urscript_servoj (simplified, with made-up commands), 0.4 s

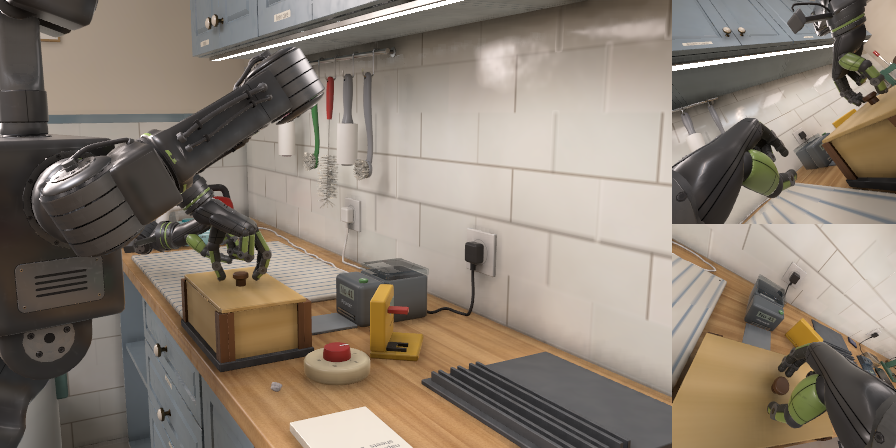R joints 118 1 -107 119 -93 96 -31, 356 4 125, 4 -2 -100, 81 -58 4, 46, tips 15 16 124, 24 77 125, 7 77 126, -10 41 63, -21 39 56. L joints 93 77 -126 109 46 40 27, 456 210 115, 48 -69 -54, -30 45 -84, 11, tips 15 -28 124, 16 -65 125, 6 -43 74, -10 -40 66, -21 -39 59. Torso joints 439. Base. Camera -213 -994 406, 61 77 -17, 78 -62 -1
right: servoj([2.0607, 0.0087, -1.8669, 2.0709, -1.6215, 1.6831, -0.5404])
right: rq_move(132)
right: set_thumb([0.015, 0.016, 0.124])
right: set_index([0.024, 0.077, 0.125])
right: set_middle([0.007, 0.077, 0.126])
right: set_ring([-0.010, 0.041, 0.063])
right: set_little([-0.021, 0.039, 0.056])
left: servoj([1.6208, 1.3466, -2.1916, 1.9077, 0.7960, 0.6992, 0.4794])
left: rq_move(225)
left: set_thumb([0.015, -0.028, 0.124])
left: set_index([0.016, -0.065, 0.125])
left: set_middle([0.006, -0.043, 0.074])
left: set_ring([-0.010, -0.040, 0.066])
left: set_little([-0.021, -0.039, 0.059])
set_torso([0.439])
set_base([0.000, 0.000, 0.0000])

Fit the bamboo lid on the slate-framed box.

right: servoj([2.0667, 0.0111, -1.8598, 2.0678, -1.6147, 1.6868, -0.5473])
right: rq_move(129)
right: set_index([0.024, 0.078, 0.125])
right: set_middle([0.007, 0.078, 0.126])
right: set_ring([-0.010, 0.040, 0.066])
right: set_little([-0.022, 0.039, 0.060])
left: servoj([1.6262, 1.3507, -2.1915, 1.9092, 0.7895, 0.6970, 0.4883])
left: rq_move(218)
left: set_thumb([0.015, -0.026, 0.124])
left: set_index([0.015, -0.067, 0.125])
left: set_middle([0.006, -0.043, 0.073])
set_base([0.000, 0.000, 0.0002])
